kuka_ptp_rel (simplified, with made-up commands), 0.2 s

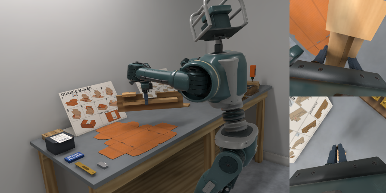R joints 95 72 -102 72 -103 72 -126, 508 -593 150, 21 -27 -94, -77 -64 1, 6. L joints 98 5 -99 72 -80 85 -79, 498 -27 177, 0 0 -100, 57 -82 -1, 58. Torso joints 417. Base. Camera -362 1186 590, 56 -79 -25, -82 -56 -8

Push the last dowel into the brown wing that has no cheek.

R: PTP_REL {A1 0.05, A2 -0.05, A3 0.00, A4 0.08, A5 -0.07, A6 0.09, A7 0.11}
R: GRIP(0.2)
L: PTP_REL {A1 -0.03, A2 0.11, A3 0.01, A4 0.04, A5 0.00, A6 -0.03, A7 -0.07}
L: GRIP(17.8)
SET_base({forward 0.8, left -7.9, turn_left -1.06})
